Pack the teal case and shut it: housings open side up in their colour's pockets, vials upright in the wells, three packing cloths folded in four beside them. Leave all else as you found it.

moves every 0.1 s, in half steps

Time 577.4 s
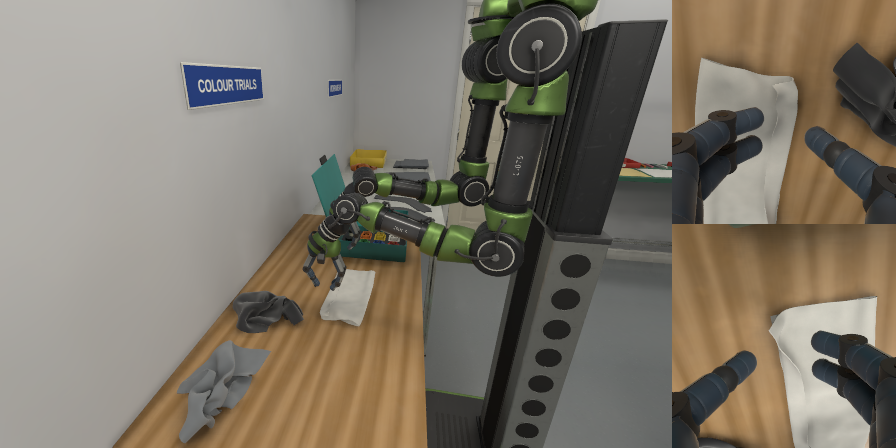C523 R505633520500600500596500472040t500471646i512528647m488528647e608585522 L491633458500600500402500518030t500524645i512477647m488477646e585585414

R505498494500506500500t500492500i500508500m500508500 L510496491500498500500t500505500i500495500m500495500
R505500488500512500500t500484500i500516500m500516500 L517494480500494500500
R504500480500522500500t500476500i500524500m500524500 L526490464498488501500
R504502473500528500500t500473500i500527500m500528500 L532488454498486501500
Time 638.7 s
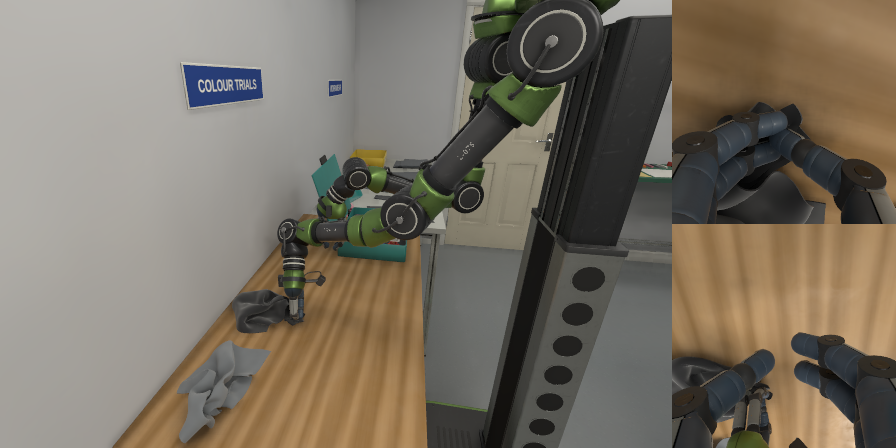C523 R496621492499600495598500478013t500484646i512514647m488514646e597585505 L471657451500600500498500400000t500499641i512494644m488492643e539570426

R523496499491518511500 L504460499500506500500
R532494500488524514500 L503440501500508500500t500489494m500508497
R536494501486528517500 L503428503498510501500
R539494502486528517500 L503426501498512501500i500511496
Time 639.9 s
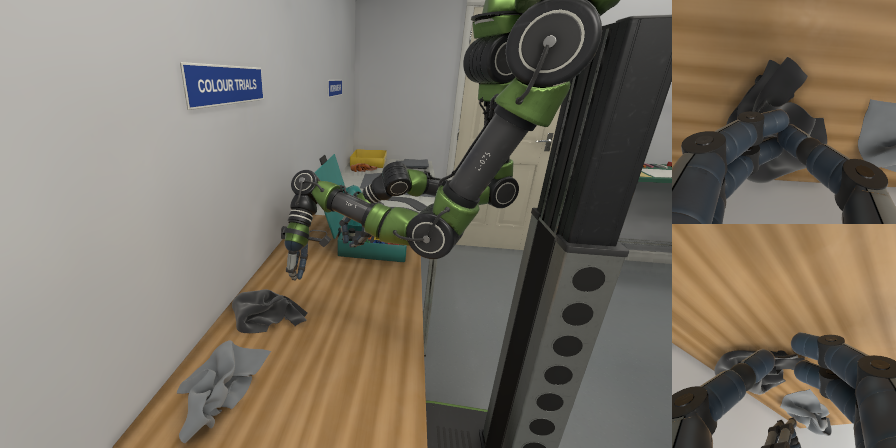C523 R511618492465591481573514433013t500484646i512514647m488514646e626583511 L471622453489599504475501403000t500504645i512495647m488493647e553578420

Lt500498499i500502499m500501499
Lt500498499
hold
Li500502499
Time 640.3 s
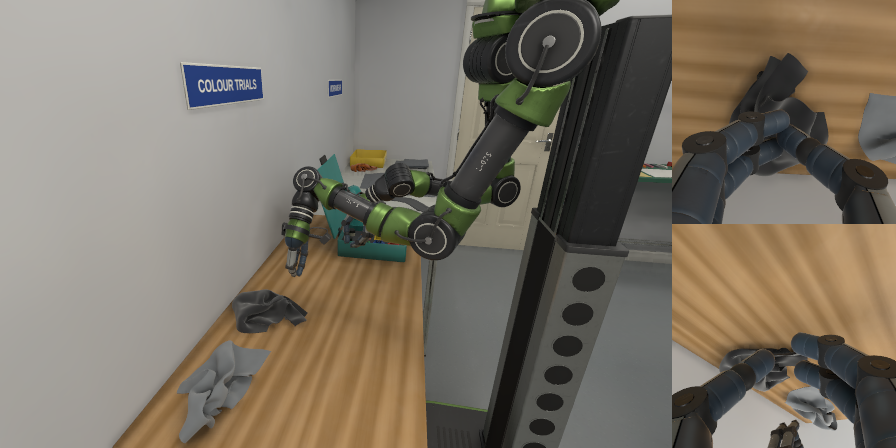C523 R511618492463591481571515432013t500484646i512514647m488514646e628583512 L471621453487599505474501404000t500503645i512495647m488493646e554578419

L504498499
hold
hold
R502498499
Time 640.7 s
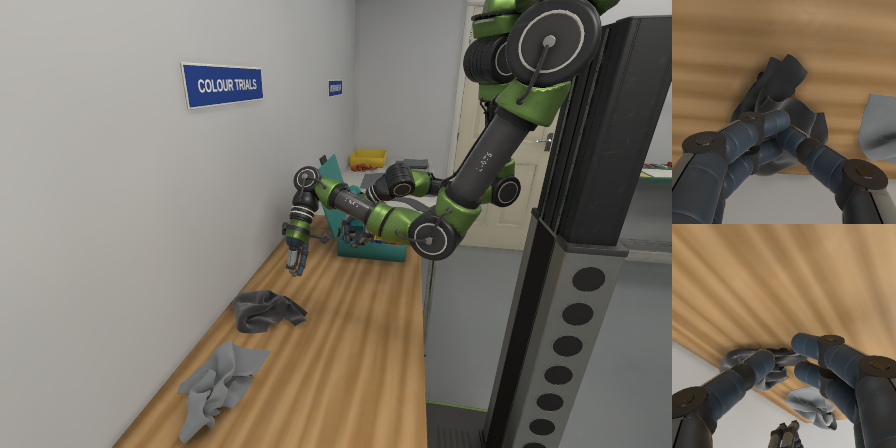C523 R512618492463591481572515432013t500484646i512514647m488514646e628583512 L471621453487599505474501404000t500503645i512495646m488493646e554578419

Rt500497500i500504500m500503500 L501498497
Rt500495500i500505500m500505500 L503496489501502502500t500503500i500498500m500498500
L505494475501506502500t500512501i500490500m500491500
L507492456501510504500t500518501i500484500m500486500
R501500497t500499500 L508488441501512504500t500517501i500485500m500487500
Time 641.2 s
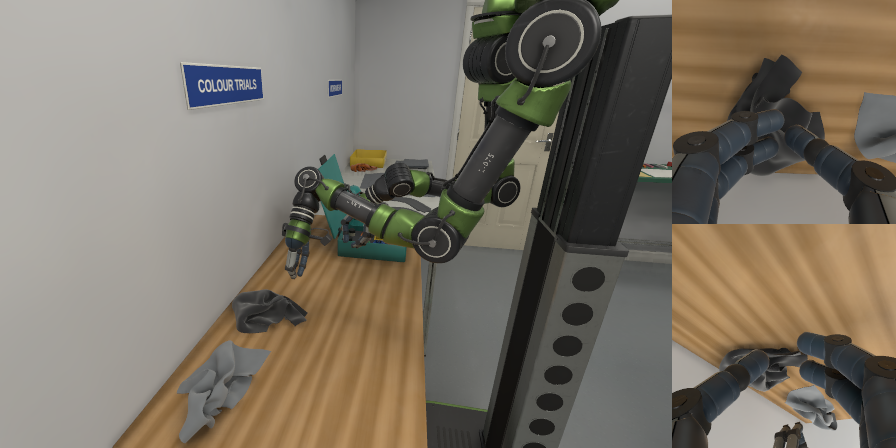C523 R512618492463591481572514432022t500480646i512518647m488519646e628583512 L472620450487599505471501404008t500512645i512489646m488487646e556579417

R493504490501504497500 L509486430502514506500
R481508479502508493500 L508486426502516506500i500495500
R463516463502514487500 L508486426502516506500
R449524451503518482500 L509486428503516503500
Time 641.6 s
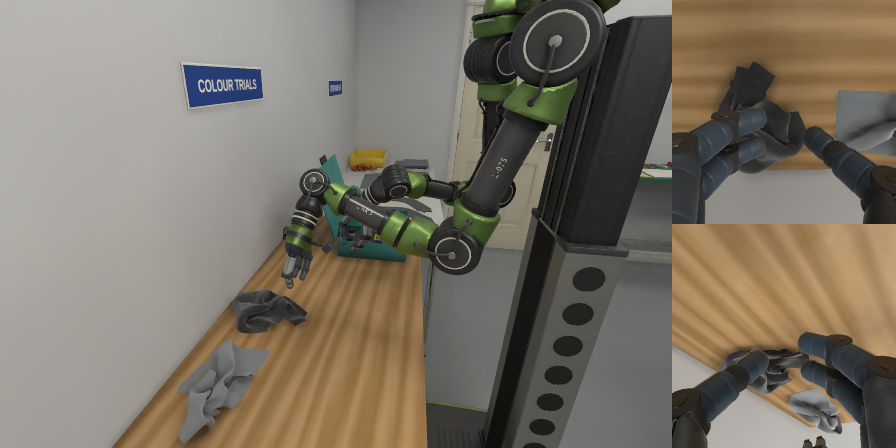C523 R510619490465592482570513430022t500480646i512519647m488519646e622584511 L473618439484598508464501407027t500523646i512479646m488479646e562582410

R439526442503520478500 L510488427501516504500
R436526438503522478500 L514488426502516506500
R436526438505522477500 L519488427502516508500
R437528440503522478500 L523488428506516511500
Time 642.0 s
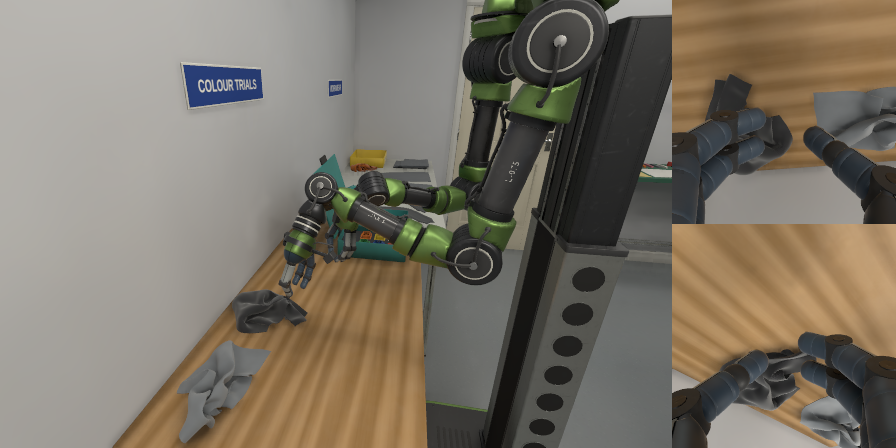C523 R498625480476596488561506421022t500480646i512519647m488519646e601585504 L474616425483598511454502411028t500523646i512478646m488478646e570584404

R439528442503520482500 L526488431506516511500
R439530442502518487500 L529490432504516513500
R442534443500516494500 L531490431504516513500
R442536443499516498500 L531492433504516513500
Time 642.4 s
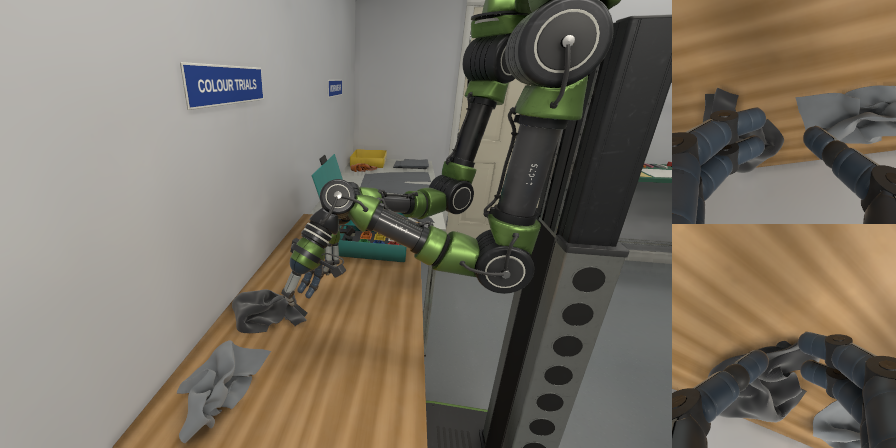C523 R487630470483598492552502415022t500480646i512519647m488519646e584582496 L478614413477596516445501416028t500523646i512478646m488478646e582585399

R444538442498514501500 L528492443506514511500
R444536442496514501500 L522492457503512510500
R444538442497514503500 L515494474
R444538444497514503500
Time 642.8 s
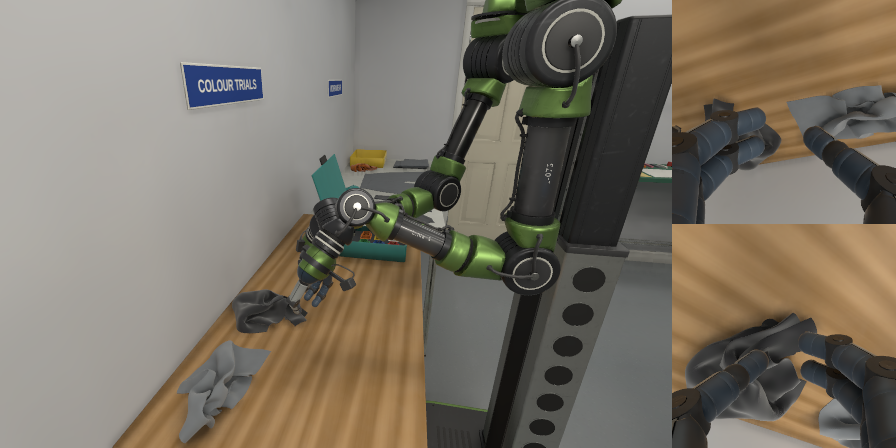C523 R477637460483598492544501410022t500480646i512519647m488519646e571576488 L482613405473594521439500421028t500523646i512478646m488478646e590585398

R451546451499512503500 L503498497
R459554458499510503500
R474556472
R489548487
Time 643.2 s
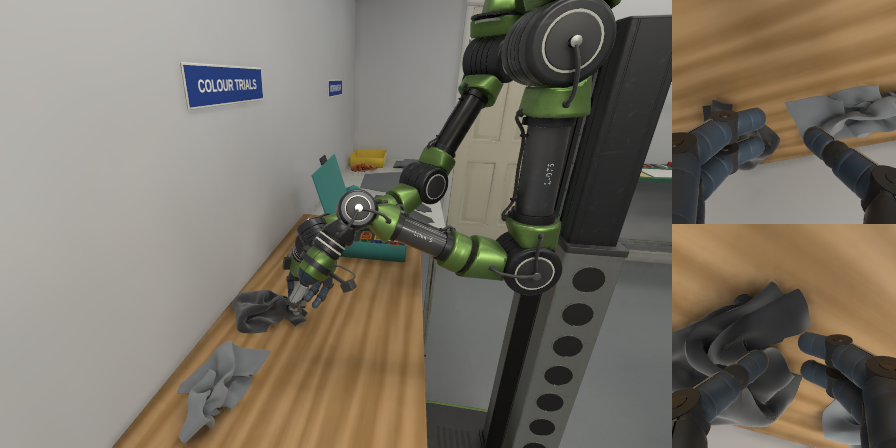C523 R469646452481598493538501408022t500480646i512519647m488519646e559568480 L482613404473594520439500421028t500523646i512478646m488478646e591585398

R499532498498502501500
hold
R503502501498500501500
R503498501
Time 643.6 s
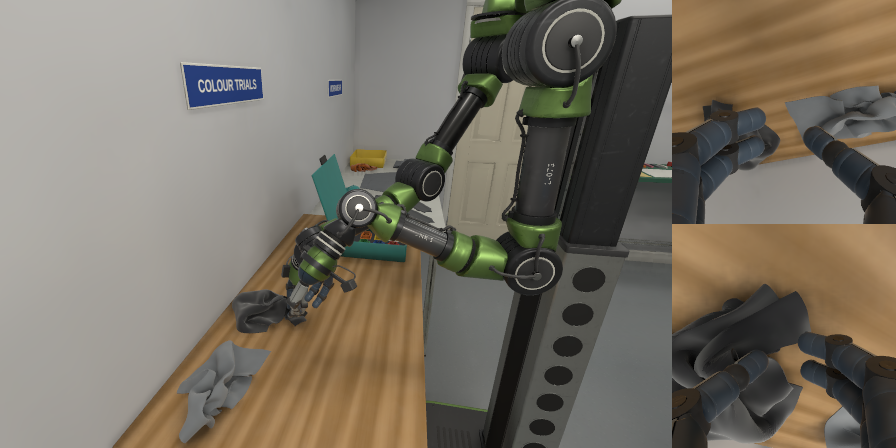C523 R469650451481598493538500407022t500480646i512519647m488519646e557566479 L482613404473594520439500421028t500523646i512478646m488478646e591585398

hold
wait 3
L503498503
R503496503
L503498503
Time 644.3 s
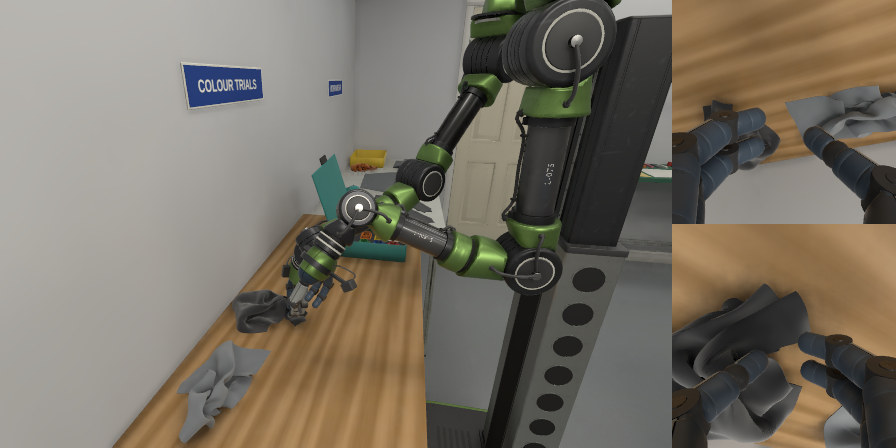C523 R469650451481598492538500408022t500480646i512519647m488519646e557566479 L482613405473594520439500421028t500523646i512478646m488478646e591585398

hold
hold
R501506504
R499514504
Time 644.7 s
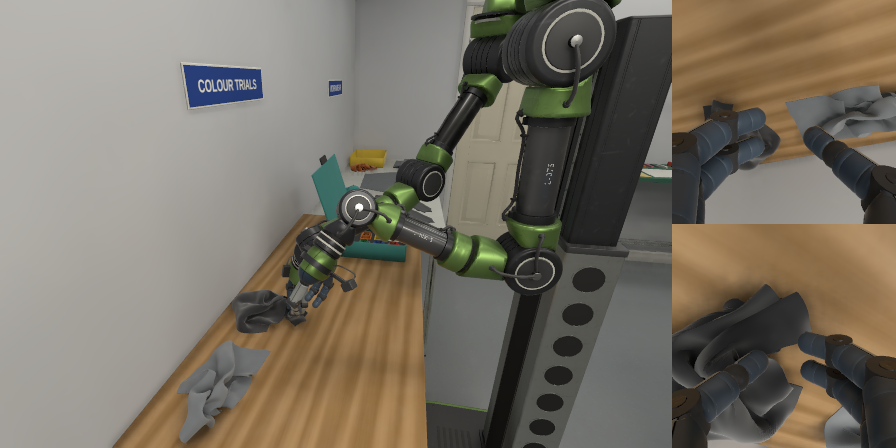C523 R469650451481598492538500408022t500480646i512519647m488519646e557566479 L482613405473594520439500421028t500523646i512478646m488478646e591585398

R497524505
R495532506
R497532505
R499526504
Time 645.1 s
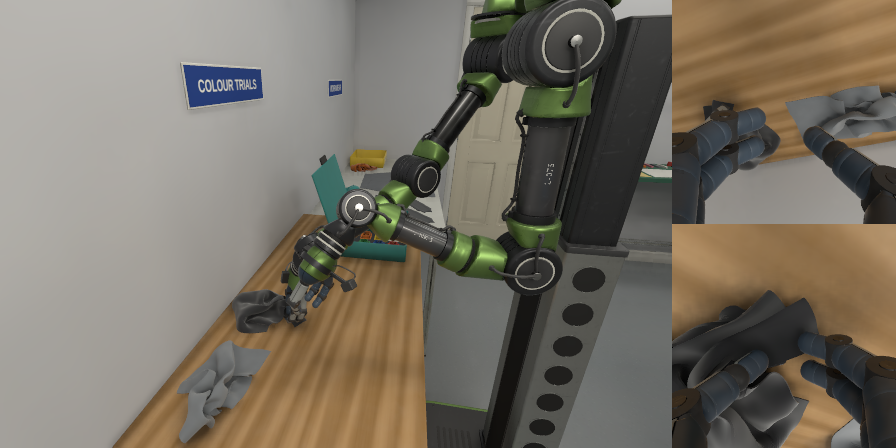C523 R468656452481598492538500408022t500480646i512519647m488519646e553563477 L482613405473594520439500421028t500523646i512478646m488478646e591585398

hold
hold
hold
Ri500502501
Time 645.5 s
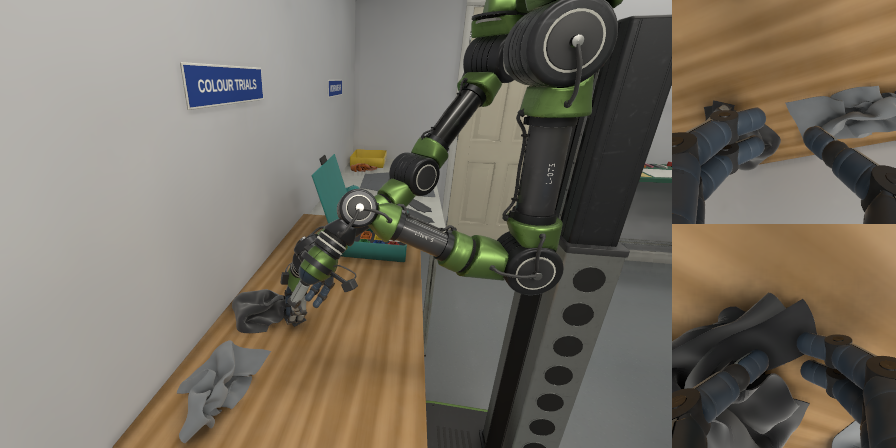C523 R467656452481598492538500408022t500480646i512518646m488519646e552561477 L483613405473594520439500421028t500523646i512478646m488478646e591585398

hold
R505506503
hold
Ri500502502
Rt500505500i500497501m500496500
hold
Rt500505500i500496501
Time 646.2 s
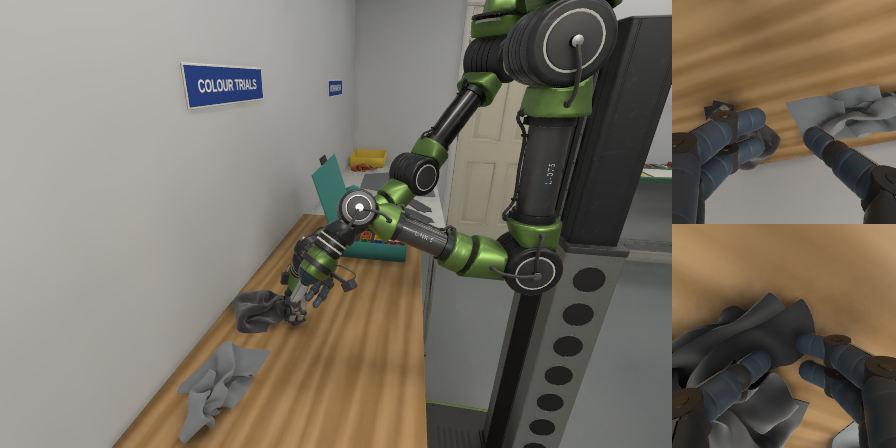C523 R467656452481598492538500408017t500482646i512517646m488517646e552561477 L482613405473594520439500421028t500523646i512478646m488478646e591585398

Rt500505500i500496501m500496501
Rt500506500i500501501m500496501
Rm500495500
Rt500506499i500502500m500494499
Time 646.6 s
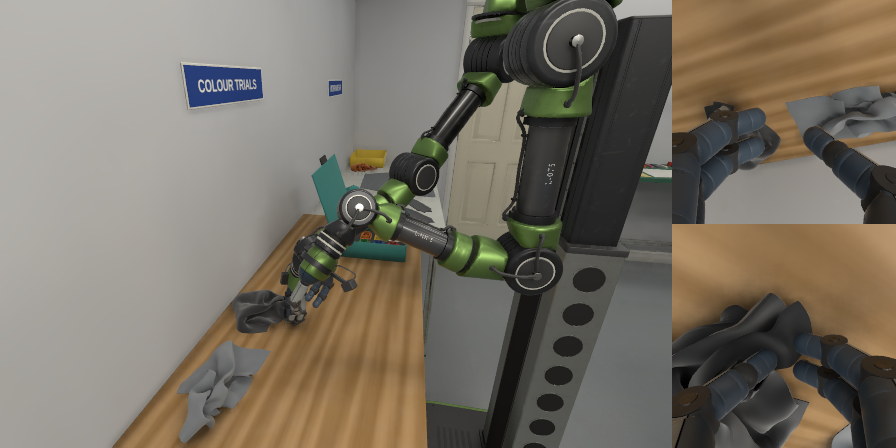C523 R467656452481598492538500408011t500487646i512516646m488513647e552561477 L482613405473594520439500421028t500523646i512478646m488478646e591585398

Rt500506499m500494499
Rt500506500m500494500
Rt500506500m500495500
Rt500500499i500501501m500495500
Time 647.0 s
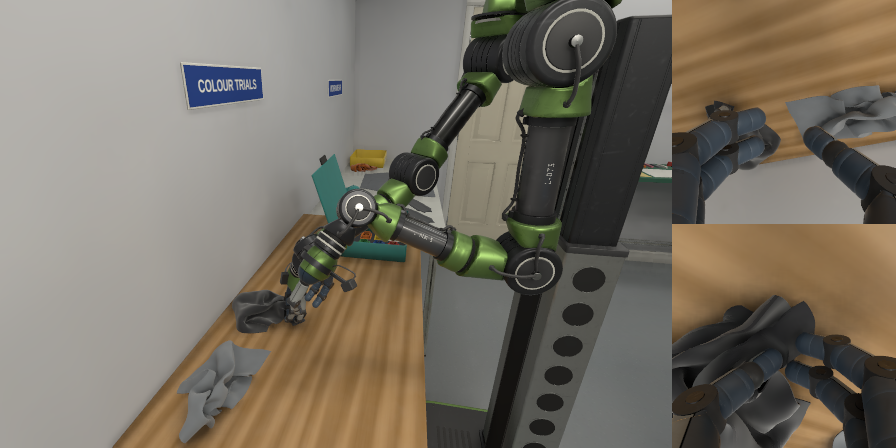C523 R467656452480598492538500407004t500490646i512517646m488507647e552561477 L482613405473594520439500421028t500523646i512478646m488478646e591585398

Rm500495500
Rt500499499m500495500
Rt500506498i500498499m500497498
Rt500514495i500493498m500493496
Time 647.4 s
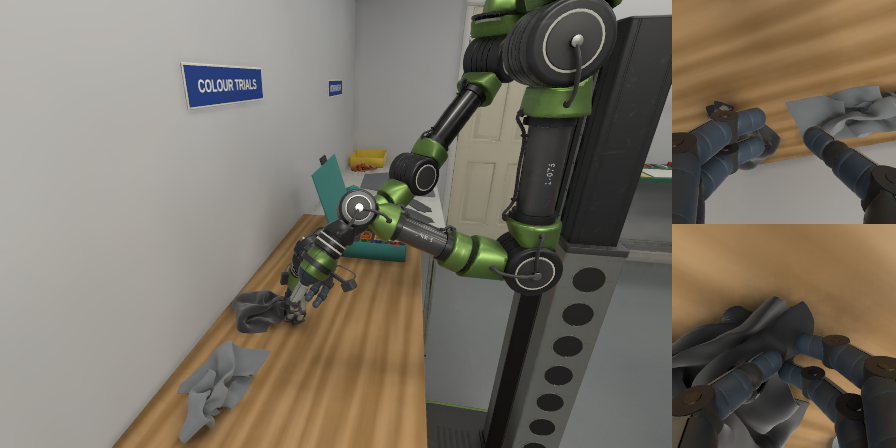C523 R467657452481598492538500408001t500491645i512516645m488502646e552561477 L482613405473594520439500421028t500523646i512478646m488478646e591585398

Rt500521490i500487496m500488493
Rt500520489i500486495m500487492
Rt500516491
Rm500486493
Ri500491497
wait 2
R505500503
R505498503m500487493
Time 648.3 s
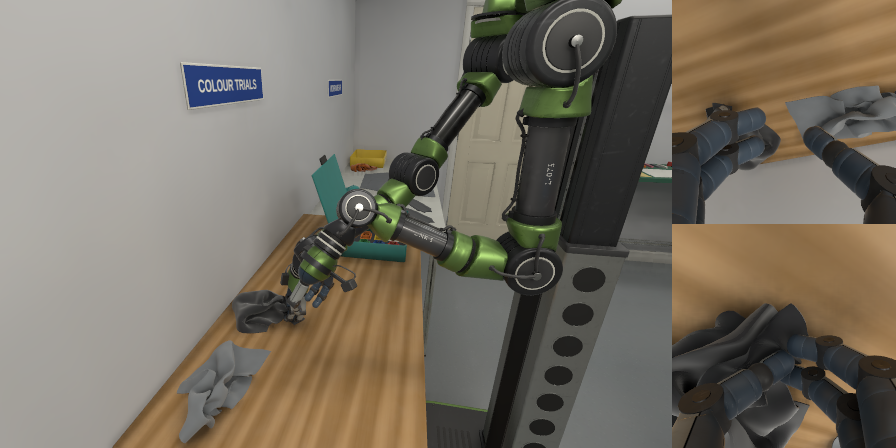C523 R467657452481598492538500408000t500499642i512511644m488501645e552561477 L482613405473594520439500421028t500523646i512478646m488478646e591585398

R505494503
R503492503
R503490503
R503490501
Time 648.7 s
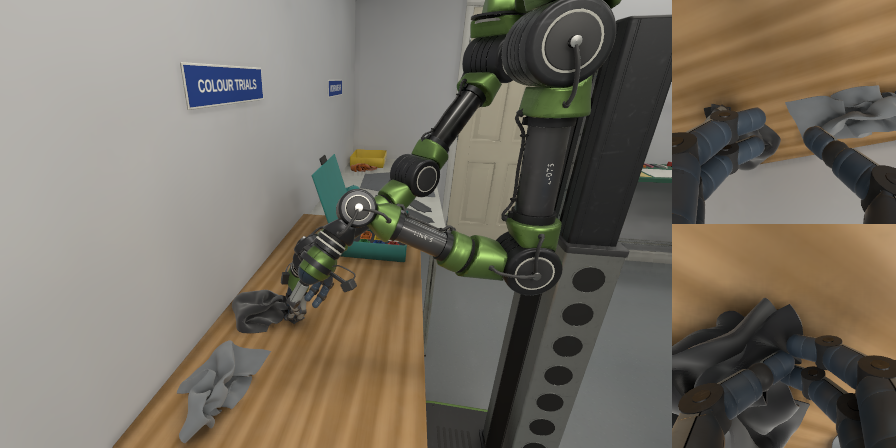C523 R468656452481598492538500408000t500499642i512511644m488501645e553563477 L482613405473594520439500421028t500523646i512478646m488478646e591585398

hold
hold
hold
hold
R503488501
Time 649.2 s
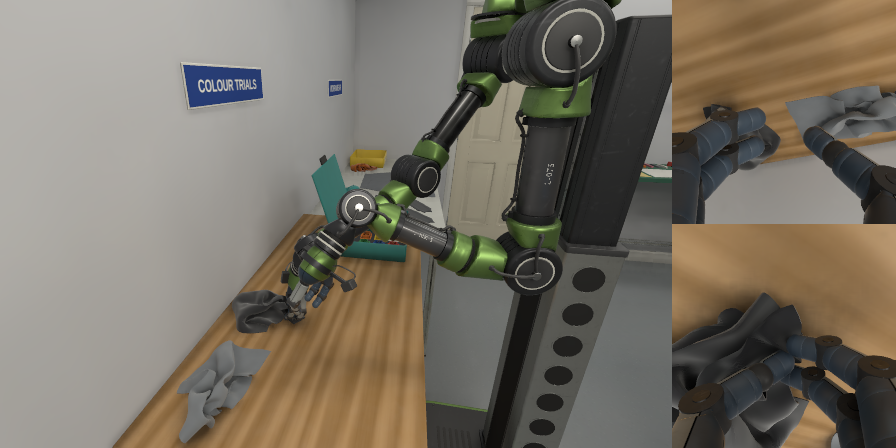C523 R468655452481598492538500408000t500499642i512511644m488501645e554563477 L482613405473594520439500421028t500523646i512478646m488478646e591585398

R503478503
R503464503
R503456503
R503456501
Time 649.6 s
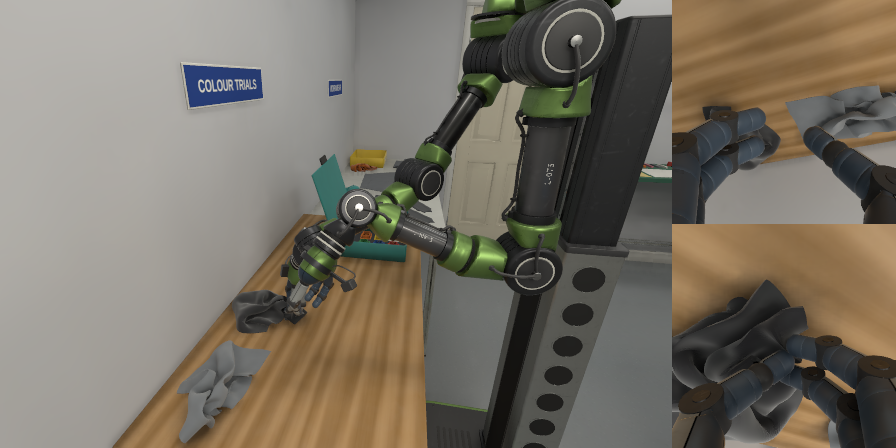C523 R468650452481598492538500408000t500499642i512511644m488501645e556566479 L482613405473594520439500421028t500523646i512478646m488478646e591585398

R503466501
R503478501
hold
hold
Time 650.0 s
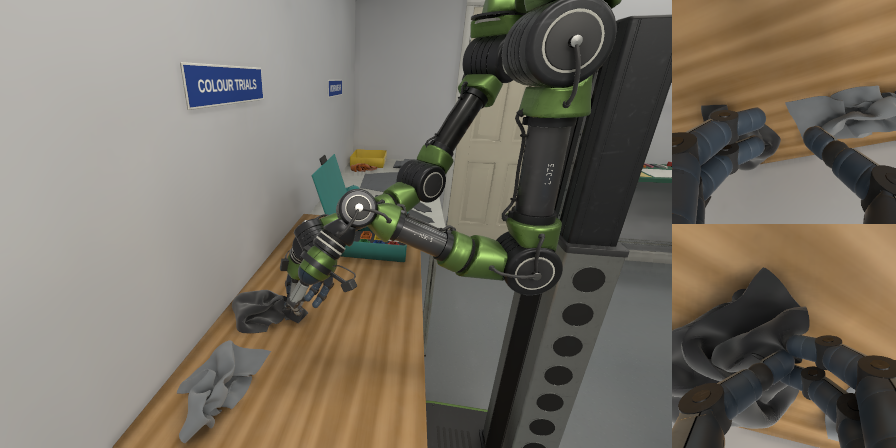C523 R468646452481598492538500408000t500499642i512511644m488501645e558567480 L482613405473594520439500421028t500523646i512478646m488478646e591585398

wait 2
R503486501501498497500
R501470504503498495500
R501450504503496491500
R502436506505496488500
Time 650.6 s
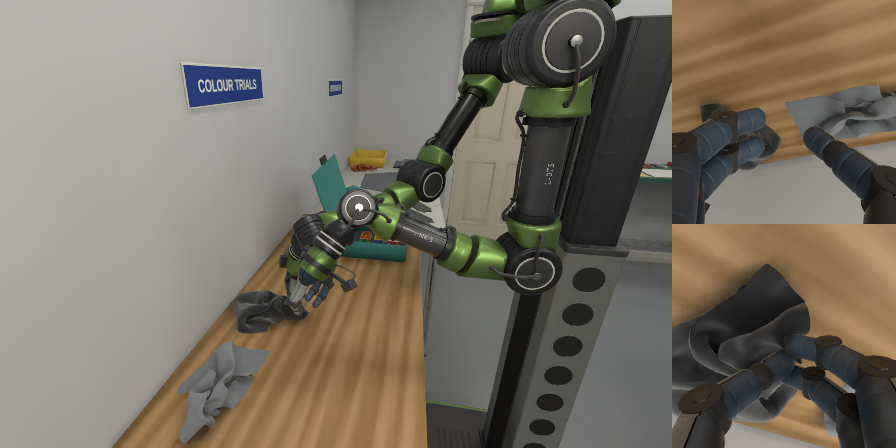C523 R468642453483598493539500408000t500499642i512511644m488501645e558567480 L482613405473594520439500421028t500523646i512478646m488478646e591585398

R502428506506494486500
R502424506508494485500
R501422508508492485500
R501422508508494485500
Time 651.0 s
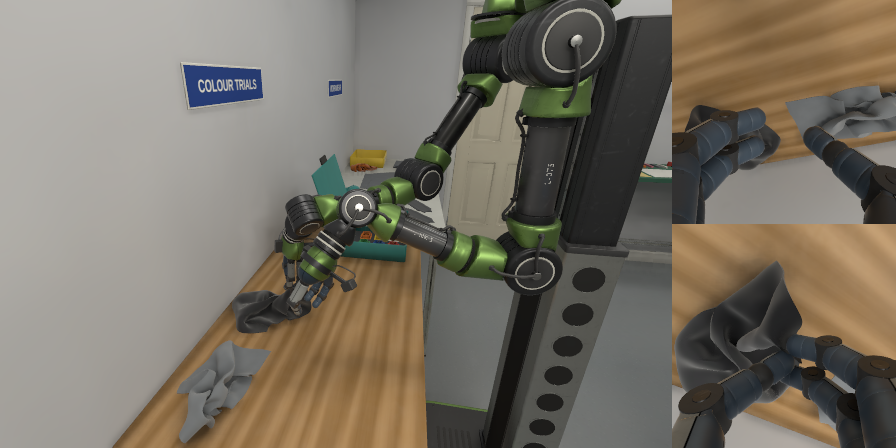C523 R468630453492600497543500409000t500499642i512510644m488501645e556566480 L482613405473594520439500421028t500523646i512478646m488478646e591585398

R503422510506492487500
R506424511505492488500
R509424514504492492500
R511424515503490495500 L505498503501500502500
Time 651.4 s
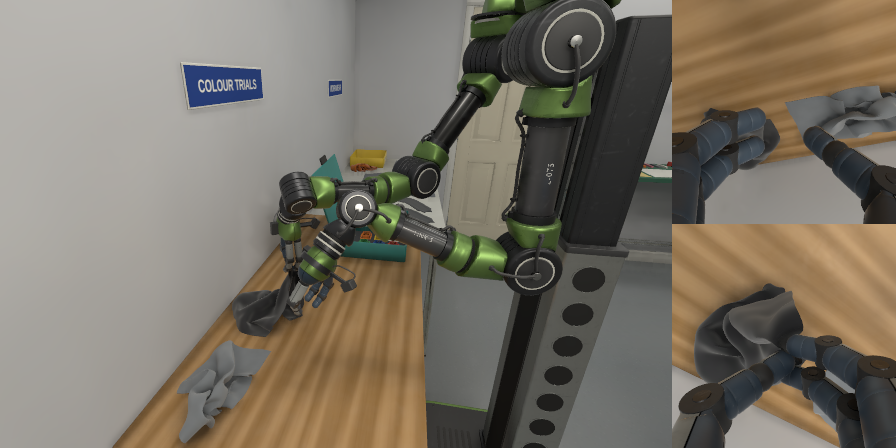C523 R468617455499600500547500412000t500499642i512510644m488501645e554564479 L482613405473594520439500421028t500523646i512478646m488478646e591585398

R514426519501490497500 L514498510504500505500
R515426520500488500500 L523500520507500508500
R515428520500490500500 L538504534511502513500
R516428522500488500500 L550506545514502519500
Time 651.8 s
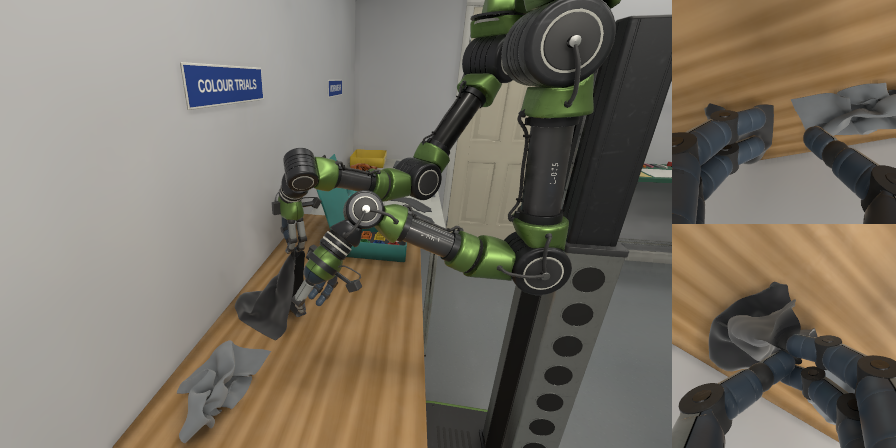C523 R470604458500600500552500415000t500499642i512510644m488501645e556566481 L485614407469592524439500421028t500523646i512478646m488478646e596584397

R516428522500490500500 L558506551517502522500
R517426522500488500500 L561506552518502524500
R517428522500490500500 L559506553518502524500
R518428524500488500500 L559506555518502524500
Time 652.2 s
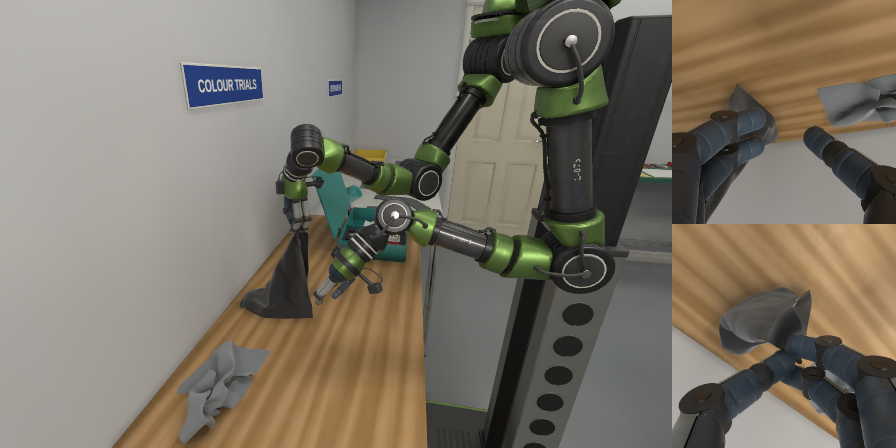C523 R473592461499600500558500418000t500499642i512510644m488501645e556567482 L494615416458585533438500422028t500523646i512478646m488478646e612581392

R521430525501488504500 L558504557519502521500
R523430526500488506500 L558502557519502521500
R527432527499488511500 L559500559517502520500
R528434529497488511500 L559498561514502519500
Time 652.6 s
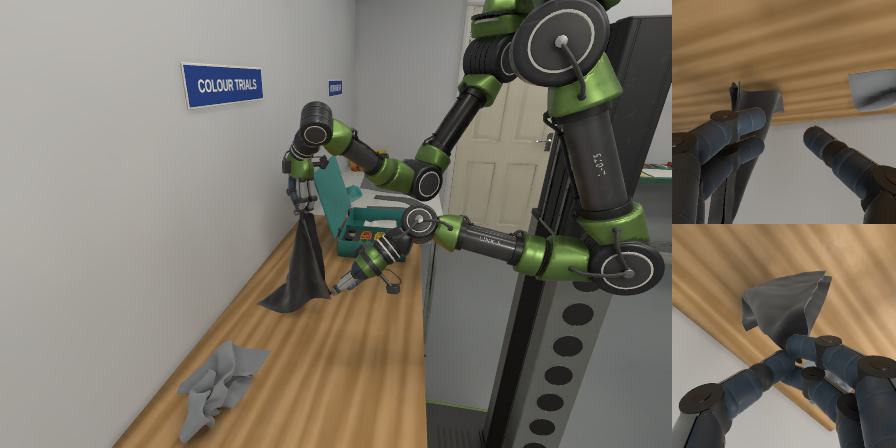C523 R475582465497600500563502422000t500499642i512510644m488501645e557568484 L503615424449576541438500422028t500523646i512478646m488478646e623575381

R530434528498486513500 L558496563514502519500
R530434528498486513500 L557494566516502518500
R530434528498486513500 L555494567516502518500
R528436529497488511500 L554494565514502517500
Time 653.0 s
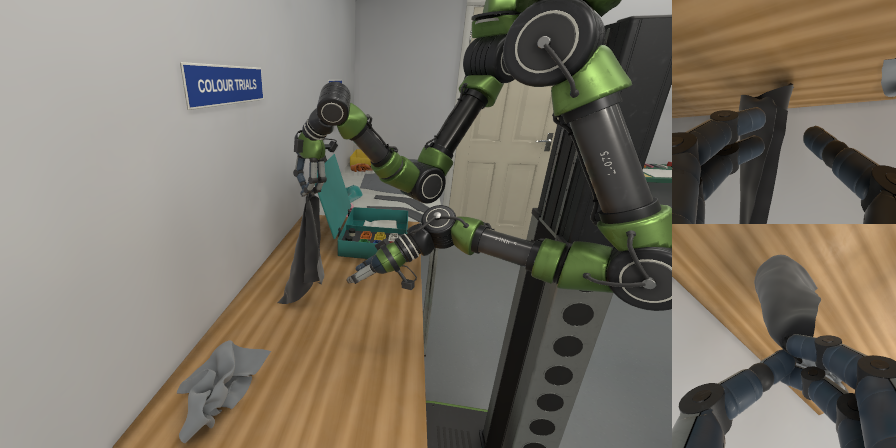C523 R480570470489599498569506427000t500499642i512510644m488501645e560570486 L512615435442566547437500422028t500523646i512478646m488478646e619571364

R525446526499490509500 L547494554513502515500
R519458521498492507500 L537494543510502512500
R514474512 L523496526
L512498513503500503500
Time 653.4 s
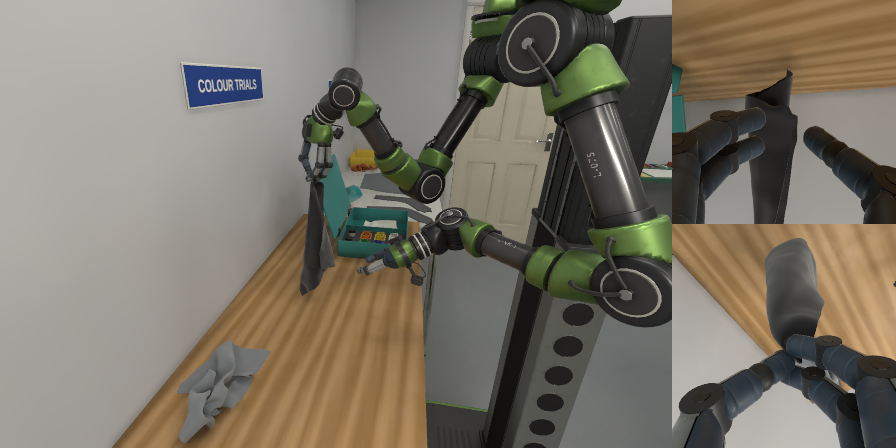C523 R483561474483598495572509432000t500499642i512510644m488501645e560570487 L520613445437558552436500423028t500523646i512478646m488478646e608570354

hold
hold
hold
hold
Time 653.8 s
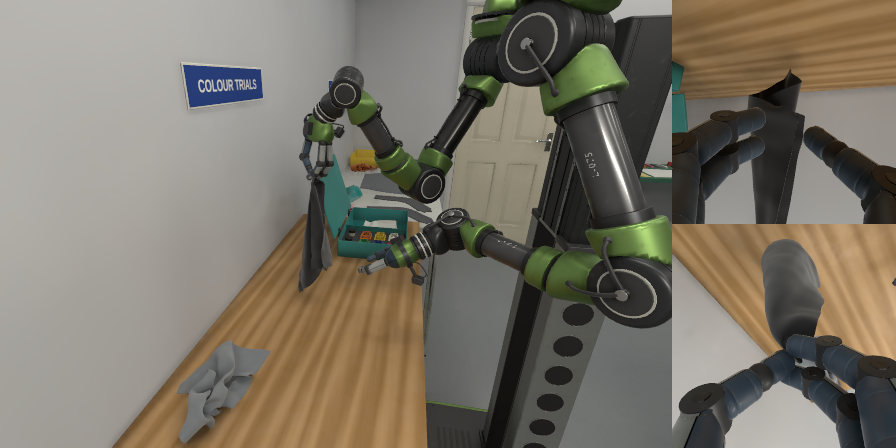C523 R484561474483599495573509432000t500499642i512510644m488501645e560570487 L520613445437557553436500423028t500523646i512478646m488478646e607570354

hold
hold
hold
R503498503501500502500
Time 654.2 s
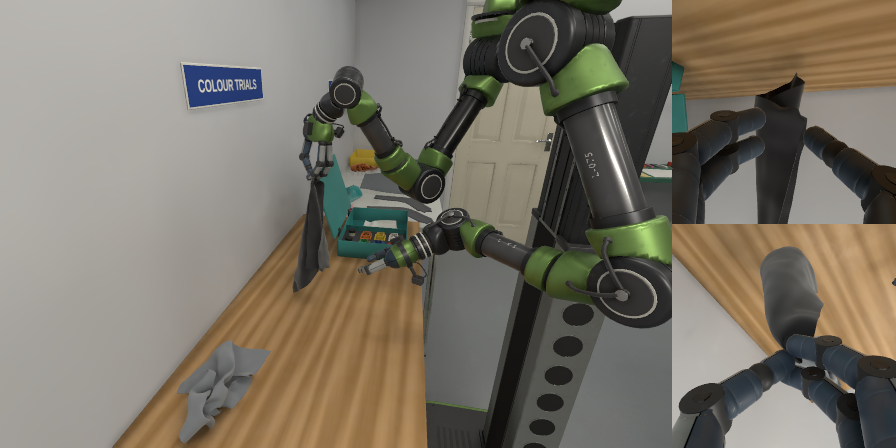C523 R484561474484599495573509432000t500499642i512510644m488501645e560570487 L520613445437557553436500423028t500523646i512478646m488478646e607570354

hold
hold
hold
hold
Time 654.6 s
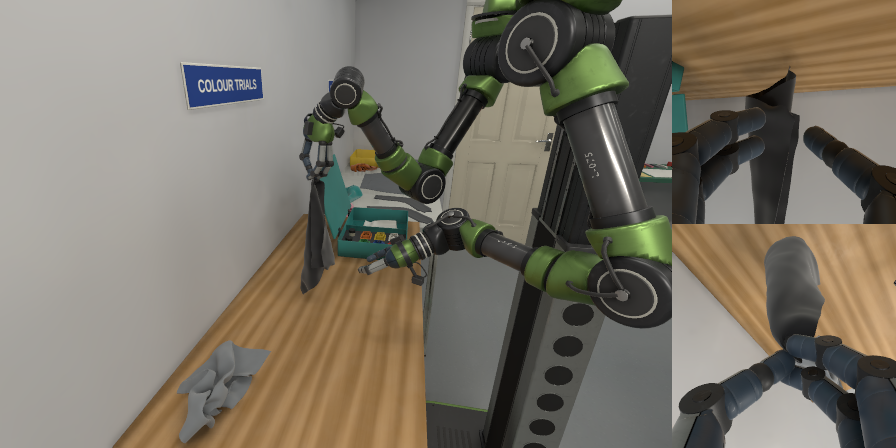C523 R484561474483598496573510432000t500499642i512510644m488501645e560571487 L520613445437557553436500423028t500523646i512478646m488478646e607570354

hold
hold
hold
hold
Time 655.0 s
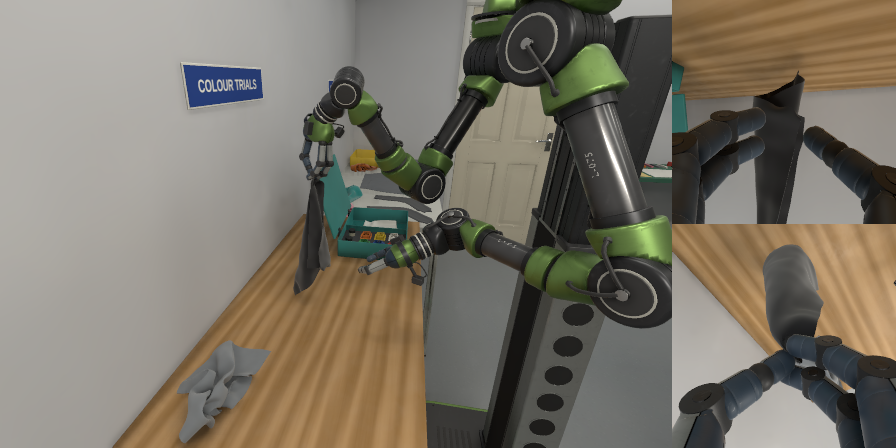C523 R484561474483598496573510432000t500499642i512510644m488501645e560571487 L520613445437557553436500423028t500523646i512478646m488478646e607570354

hold
hold
hold
hold
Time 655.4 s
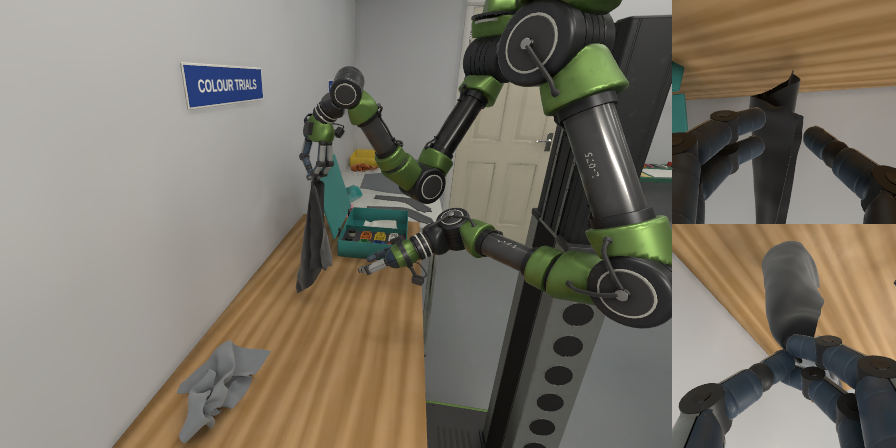C523 R484561474483598496573510432000t500499642i512510644m488501645e560571487 L520613445437557553436500423028t500523646i512478646m488478646e607570354

hold
hold
hold
hold
